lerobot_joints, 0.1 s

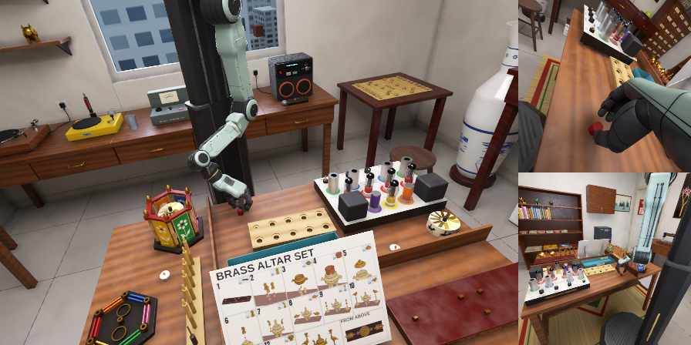R joints 70 -13 96 35 -94 -107, 255 -178 47, 0 0 -100, 82 58 0, 28, tips 20 34 148, 30 80 150, 8 81 149, -13 49 80. Torso joints 793. Base. Camera 1054 -603 818, -68 47 -56, 62 78 -10
{"j1.pos": 70.5, "j2.pos": -12.6, "j3.pos": 95.7, "j4.pos": 35.0, "j5.pos": -94.1, "j6.pos": -106.6, "grip.pos": 24, "thumb_x.pos": 19.6, "thumb_y.pos": 33.6, "thumb_z.pos": 148.0, "index_x.pos": 30.3, "index_y.pos": 80.2, "index_z.pos": 149.9, "middle_x.pos": 8.1, "middle_y.pos": 80.8, "middle_z.pos": 149.4, "ring_x.pos": -13.2, "ring_y.pos": 48.6, "ring_z.pos": 79.8, "t1.pos": 793.0, "forward.pos": 0.0, "left.pos": 0.0, "turn_left.pos": 0.0}

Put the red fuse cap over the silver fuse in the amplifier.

{"j1.pos": 70.8, "j2.pos": -12.4, "j3.pos": 92.8, "j4.pos": 35.1, "j5.pos": -91.5, "j6.pos": -107.5, "grip.pos": 27, "thumb_x.pos": 19.6, "thumb_y.pos": 30.6, "thumb_z.pos": 148.1, "index_x.pos": 30.3, "index_y.pos": 80.4, "index_z.pos": 150.2, "middle_x.pos": 8.1, "middle_y.pos": 81.2, "middle_z.pos": 149.7, "ring_x.pos": -13.2, "ring_y.pos": 48.6, "ring_z.pos": 80.4, "t1.pos": 793.0, "forward.pos": 0.0, "left.pos": 0.0, "turn_left.pos": 0.0}
